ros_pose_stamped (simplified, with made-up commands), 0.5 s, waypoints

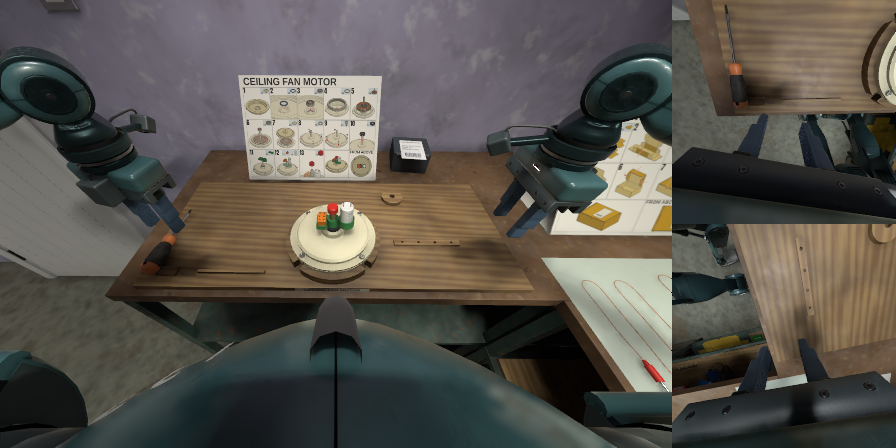R 372 -301 178, 0 0 -100, 100 -2 0, 40. L 372 301 175, 0 0 -100, -26 -96 0, 44. Base. Head 0 48. Camera 108 0 462, 67 0 -74, 0 -100 0
right_pose: {position: {x: 0.3719, y: -0.3006, z: 0.1781}, orientation: {x: 0.714, y: 0.700, z: 0.002, w: 0.001}}
right_gripper: {position: 0.0398}
left_pose: {position: {x: 0.3720, y: 0.3012, z: 0.1752}, orientation: {x: -0.991, y: 0.133, z: 0.000, w: 0.001}}
left_gripper: {position: 0.0441}
base: {forward: 0.0000, left: 0.0000, turn_left: 0.000}
head: {pan: -0.001, tilt: 0.839}

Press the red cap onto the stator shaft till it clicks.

finished: true
